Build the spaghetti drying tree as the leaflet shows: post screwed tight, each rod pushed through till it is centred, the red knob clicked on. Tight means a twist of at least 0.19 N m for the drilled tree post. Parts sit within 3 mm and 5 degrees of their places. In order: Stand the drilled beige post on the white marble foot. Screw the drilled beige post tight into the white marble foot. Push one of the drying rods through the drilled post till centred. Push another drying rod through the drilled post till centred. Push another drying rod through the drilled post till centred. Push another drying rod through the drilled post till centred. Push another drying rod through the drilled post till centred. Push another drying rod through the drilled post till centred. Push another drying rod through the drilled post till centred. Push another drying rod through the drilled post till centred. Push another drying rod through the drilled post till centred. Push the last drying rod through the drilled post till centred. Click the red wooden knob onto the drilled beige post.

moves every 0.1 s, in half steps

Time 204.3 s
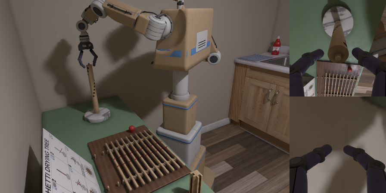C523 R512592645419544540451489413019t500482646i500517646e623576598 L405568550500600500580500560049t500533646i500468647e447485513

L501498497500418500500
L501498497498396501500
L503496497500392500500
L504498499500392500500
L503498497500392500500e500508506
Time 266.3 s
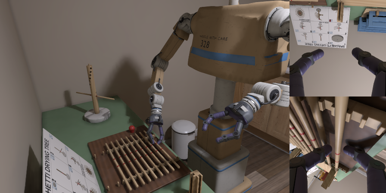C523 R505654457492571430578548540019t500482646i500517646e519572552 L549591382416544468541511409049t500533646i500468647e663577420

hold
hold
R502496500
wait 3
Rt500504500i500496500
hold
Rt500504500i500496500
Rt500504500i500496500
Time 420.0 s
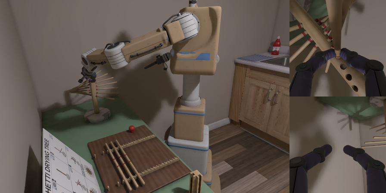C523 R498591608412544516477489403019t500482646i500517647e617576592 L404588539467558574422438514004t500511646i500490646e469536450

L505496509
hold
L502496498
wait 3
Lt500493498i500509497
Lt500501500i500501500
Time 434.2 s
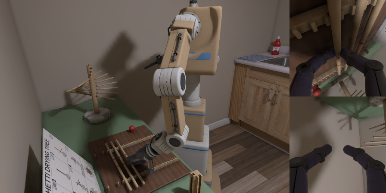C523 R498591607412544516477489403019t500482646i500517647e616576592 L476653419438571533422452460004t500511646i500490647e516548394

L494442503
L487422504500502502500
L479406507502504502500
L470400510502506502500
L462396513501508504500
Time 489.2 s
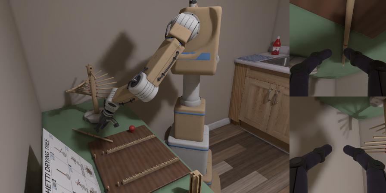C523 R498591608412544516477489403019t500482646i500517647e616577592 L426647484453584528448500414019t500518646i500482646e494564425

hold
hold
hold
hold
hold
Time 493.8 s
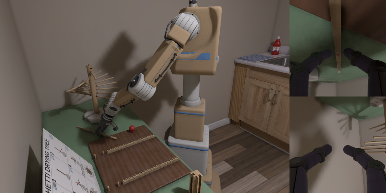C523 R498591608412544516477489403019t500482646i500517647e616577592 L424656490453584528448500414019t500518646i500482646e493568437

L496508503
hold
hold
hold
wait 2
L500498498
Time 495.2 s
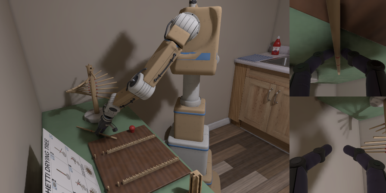C523 R498591608412544516477489403019t500482646i500517647e616577592 L423658490453584528448500414010t500513646i500487646e492568439

Lt500495500i500505500
Lt500495500i500502500
Lt500496498i500506497
Lt500492496i500513494
Lt500489494i500519491
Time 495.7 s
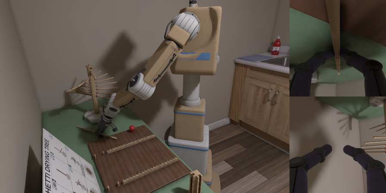C523 R498591608412544516477489403019t500482646i500517647e616577592 L423658490453584528448500414005t500510646i500488646e492568439

L502496500i500518492
Lt500489495i500518492
L502492498
L502486498502500502500
L502478498503500506500
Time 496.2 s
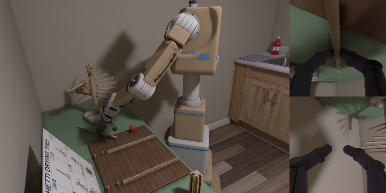C523 R498591608412544516477489403019t500482646i500517647e616577592 L423656490452583529448500414004t500510646i500489646e492568438

L504470501505500509500
L504466501507500509500
L502472500505500507500
L500482500503500506500
L502490500
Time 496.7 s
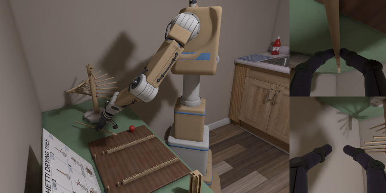C523 R498591608412544516477489403019t500482646i500517647e616577592 L423650490447579532449500414004t500510646i500489646e495567432

hold
hold
hold
L503476490503500504500
L505450476509498511500
L505424462514496518500
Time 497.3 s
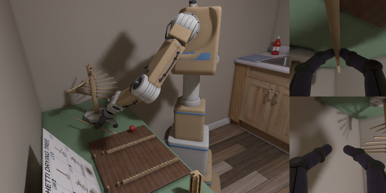C523 R498591608412544516477489403019t500482646i500517647e616577592 L423643487443575534449500414004t500510646i500489646e496566426

L506408454515494524500e529466417
L508400453517494526500
L508398453517494524500
L511396459515496522500
L515394466514500520500
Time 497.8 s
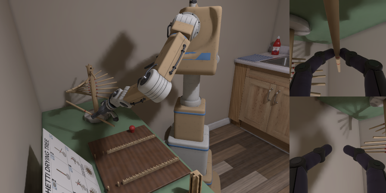C523 R498591607412544516477489403019t500482646i500517647e616576592 L425617475428557540453502412004t500510646i500489646e504556406

L519392474512502518500
L523390481512504516500
L527392491511506511500
L533390498509508507500
L539394511506510501500
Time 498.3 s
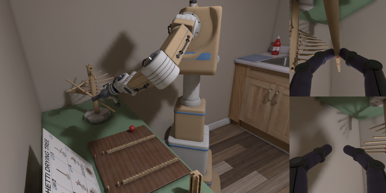C523 R498591607412544516477489403019t500482646i500517647e616576592 L432590472425546547449505414004t500510646i500489646e509538392

L543398524503514494500
L549406541500520486500
L552418551499524480500
L553436559495526473500
L551454561494524469500
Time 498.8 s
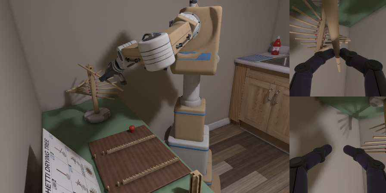C523 R498591607412544516477489403019t500482646i500517647e616576592 L444570484443557559436514425004t500510646i500489646e506524390

L542472562492522467500
L532488563490522468500
L518500567490520470500
L503508567491514475500
L488510561494508485500
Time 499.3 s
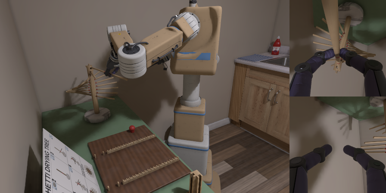C523 R497591608412544516477489403019t500482646i500517647e616576592 L449570500469572562430526434004t500510646i500489646e487533406

L479508552
L484504530
hold
hold
L502496500
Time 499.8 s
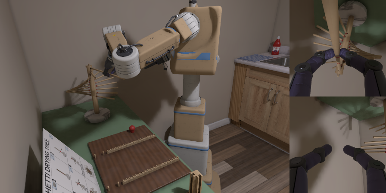C523 R498591608412544516477489403019t500482646i500517647e617576592 L447571505470573561429526434004t500510646i500489646e481535414

hold
L499498506
L497498508
L497498510
L499498510
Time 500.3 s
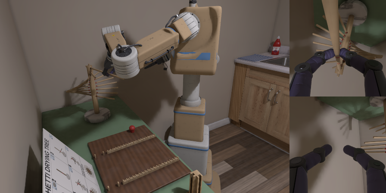C523 R498591608412544516477489403019t500482646i500517647e616576592 L445572507470573561429526434004t500510646i500489646e480535415

L497498508
L497498508
L497498508
L497496510
L495496509
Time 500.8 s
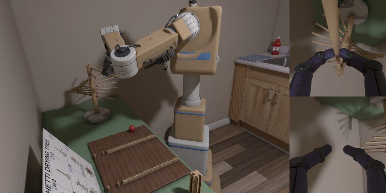C523 R498591608412544516477489403019t500482646i500517647e616576592 L444572509470573561429526434004t500510646i500489646e479536418

L495496507
L495496507
L497498508
L499498506
hold
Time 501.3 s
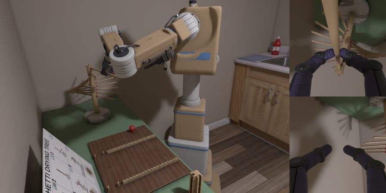C523 R498591608412544516477489403019t500482646i500517647e616576592 L442572511470573561429526434004t500510646i500489646e478536420

L502496500
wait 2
L495496507
L486496516
L476496529
L469496538498502500500
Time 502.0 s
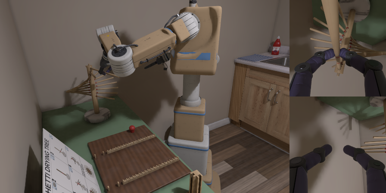C523 R498591608412544516477489403019t500482646i500517647e616576592 L438572515470573561429526434004t500510646i500489646e476536424

L462498543
L458496547
L455496551
L455496551
L455496551
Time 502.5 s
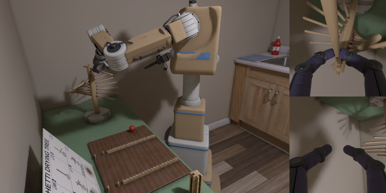C523 R498591608412544516477489403019t500482646i500517647e617576592 L426572528471574561429526435004t500510646i500489646e470534438

L455496553
L455496551
L458496547
L467496538
L476496529
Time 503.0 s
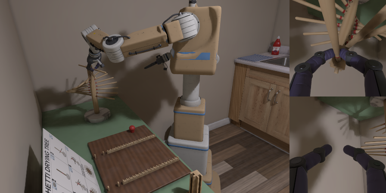C523 R498591608412544516477489403019t500482646i500517647e617576592 L415572540471574561429526435004t500510646i500489646e467529454

L483496520
L488496513
hold
hold
hold
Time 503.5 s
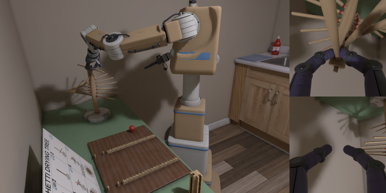C523 R498591608412544516477489403019t500482646i500517647e617576592 L412572542471574561429526435004t500510646i500489646e467528458

hold
L502496500
Lt500494498i500509497
Lt500501500i500501500
Lt500502500i500498500
Lt500504500i500496500
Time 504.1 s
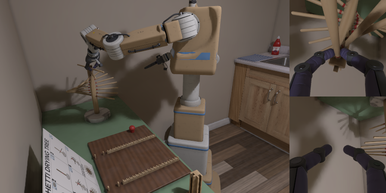C523 R498591608412544516477489403019t500482646i500517647e617576592 L412572542471574561429526435008t500512646i500487647e467528458

Lt500506499i500494499
Lt500506500
Li500497500
hold
L502490496
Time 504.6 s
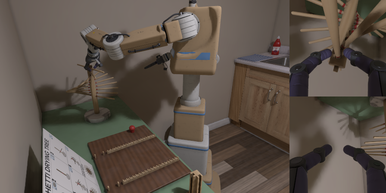C523 R498591608412544516477489403019t500482646i500517647e617576592 L412572542471574561429526435020t500518646i500482646e467528458

L501474490
L500454484
L501438476
L503446476
L504468486
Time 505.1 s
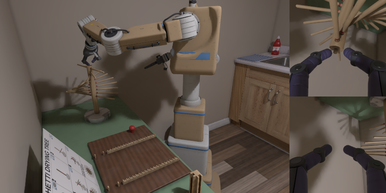C523 R498591608412544516477489403019t500482646i500517647e617576592 L412560538470573561429526435020t500518646i500482646e466522456

hold
hold
hold
L519476464500500502500t500512500i500488500
L536458426499502506500t500516500i500485500e503488416
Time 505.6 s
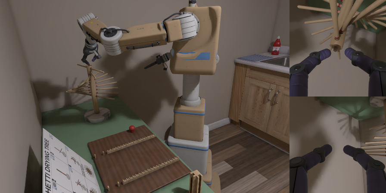C523 R497591608412544516477489403019t500482646i500517647e617576592 L414557534470573561429525434030t500524646i500478647e466522453

L551466404499502510500i500486500e511484384
L559494403499502508500e523498384
L565514406497504506500e532518395
L566528412497504506500e541526400
L565540422497504508500
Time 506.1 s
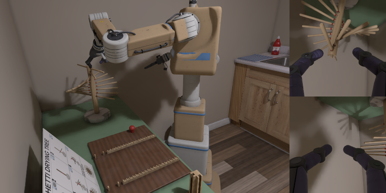C523 R498591608412544516477489403019t500482646i500517647e617577592 L429559510465572560426518435051t500534646i500467647e472523424

L568548430497504508500
L569558436497504508500
L570568443499504506500
L567574450499504506500
L564578458499502506500
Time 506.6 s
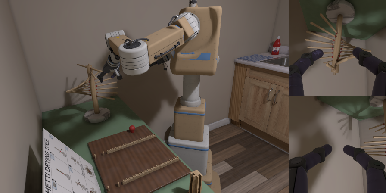C523 R498591607412544516477489403019t500482646i500517647e616577592 L446577494461570560423511437051t500534646i500467647e489530403

L563580466499502506500
L562584470499502506500
L560588473499502506500
L558592475499502506500
L555594479499502506500
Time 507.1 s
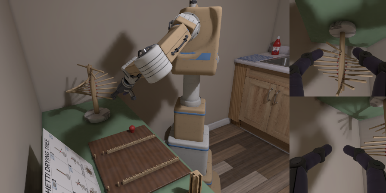C523 R498591607412544516477489403019t500482646i500517647e616577592 L461600487459569559422507438051t500534646i500467647e503533393

L553594483499500508500
L552594487499500508500
L552598489499500506500
L547598492499500506500
L543600495499500506500
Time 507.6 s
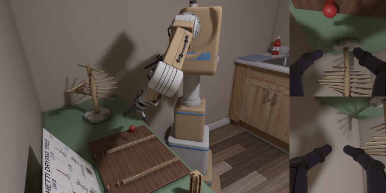C523 R498591607412544516477489403019t500482646i500517647e616577592 L473626483456568559421502439051t500534646i500467647e512546394

L541602497
L536594499499500504500
L524560499
L510520501
hold
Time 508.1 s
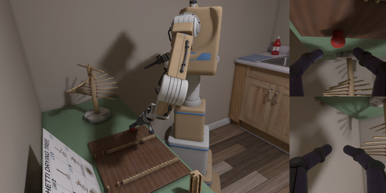C523 R498591608412544516477489403019t500482646i500517647e616577592 L479643483455567559421500439051t500534646i500467647e519558400

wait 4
L500496502
hold
hold
hold
L490518517
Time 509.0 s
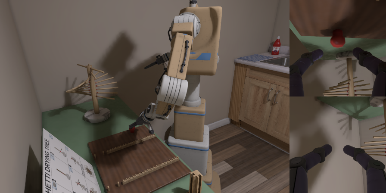C523 R498591608412544516477489403019t500482646i500517647e616577592 L479642483455567559421500439051t500534646i500467647e519558400

L478536531498502500500
L478536533
L483526526
L485520520
L490518517
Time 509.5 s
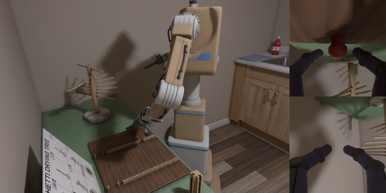C523 R498591608412544516477489403019t500482646i500517647e616577592 L473651490455567559420500440051t500534646i500467647e517566408

L494510511
L499502504500500502500
hold
hold
hold
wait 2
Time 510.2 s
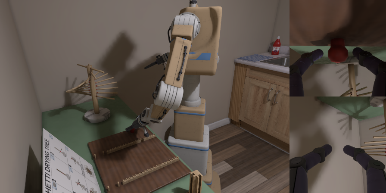C523 R498591608412544516477489403019t500482646i500517647e616577592 L473652491455567559420500440051t500534646i500467647e517567410

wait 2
Lt500495500i500505500
hold
Lt500495500i500505500
Lt500495500i500505500
Lt500495500i500505500
Lt500495500i500505500
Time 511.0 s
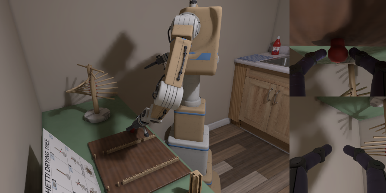C523 R498591608412544516477489403019t500482646i500517647e616577592 L473652491455567559420500440037t500527646i500474647e517567410

Lt500495500i500505500
Lt500499500i500501500
Lt500493498i500511497
Lt500485495i500522492
Lt500480492i500529488
hold
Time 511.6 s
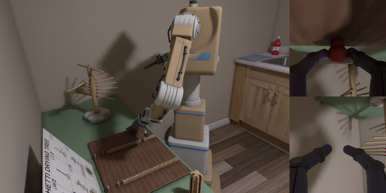C523 R498591608412544516477489403019t500482646i500517647e616577592 L473653491455567559420500440030t500523646i500477646e517567410

Lt500480492i500529488
hold
hold
L502482500
L502464500
L502442502
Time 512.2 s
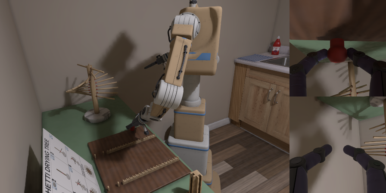C523 R498591608412544516477489403019t500482646i500517647e616577592 L473648491455567559420500440029t500523646i500477646e516566408

L501426506
L499408510504502499500
L496398514
L496392518506502499500
L493386519506502501500
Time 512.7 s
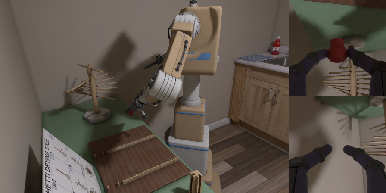C523 R498591608412544516477489403019t500482646i500517647e616577592 L472623494456566561420502440029t500523646i500477646e513555400

L491388523506504501500
L486390526506504499500
L484390530506504497500
L482390532508504499500
L480390534506504499500
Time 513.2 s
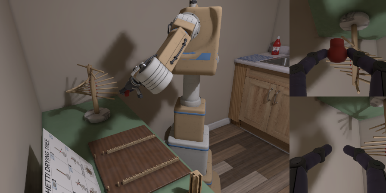C523 R498591608412544516477489403019t500482646i500517647e616577592 L468594501458562566418506443029t500523646i500477646e504544398

L477390535506506497500
L475394535504506497500e432454529
L471396537504506499500e430454539
L469398538504504499500e432452546
L466396542502504496500
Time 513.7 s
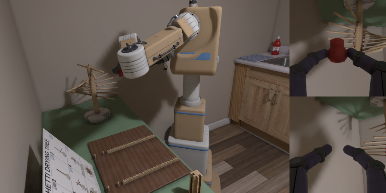C523 R498591608412544516477489403019t500482646i500517647e616577592 L460567511462559571416509446029t500523646i500477646e488533405

L462398543502504496500
L460404545500506498500
L455406549500506498500
L451410550
L445420553498502500500
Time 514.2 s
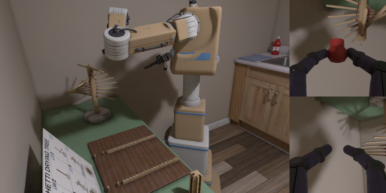C523 R498591608412544516477489403019t500482646i500517647e616577592 L447544523466560572414512450029t500523646i500477646e474520421

L436426556496502501500
L430444557494500501500
L422460560494498501500
L416484560492494503500
L414506555491490507500
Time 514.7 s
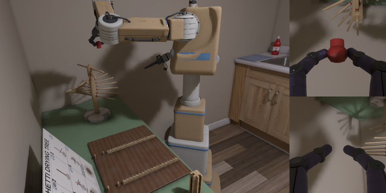C523 R498591608412544516477489403019t500482646i500517647e616577592 L427534538465565568415508449029t500523646i500477646e466509442

L419530550491488507500
L422552542491486507500
L431570533493486507500
L447578523495488507500
L462578515497492506500
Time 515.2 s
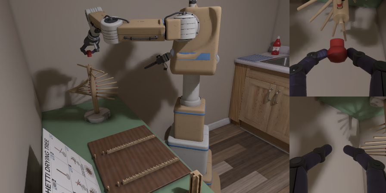C523 R498591608412544516477489403019t500482646i500517647e617577592 L410548547457567560419502441029t500523646i500477646e465511459

L475566509498494504500
L488540502499496504500
L498514498
L502502496
hold
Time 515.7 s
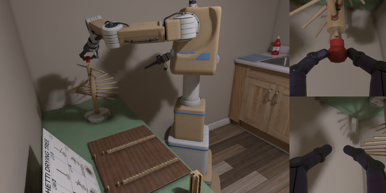C523 R498591608412544516477489403019t500482646i500517647e617576592 L406557549454567559421500439029t500523646i500477646e465516461

hold
hold
hold
L504498497
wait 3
L502498498
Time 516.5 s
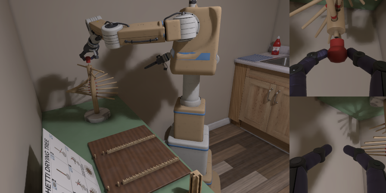C523 R498591608412544516477489403019t500482646i500517647e617577592 L406557548454567559421500439029t500523646i500477646e465517461

L504502501
L504506501
L504508499
L502508498
L502506498
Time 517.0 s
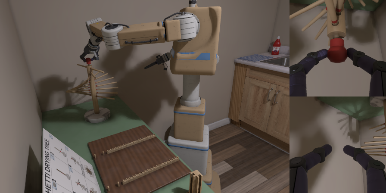C523 R498591608412544516477489403019t500482646i500517647e617577592 L406559549454567559421499439029t500523646i500477646e465518461

L502506498
L502506498
L502506498
L502506498
L502508498
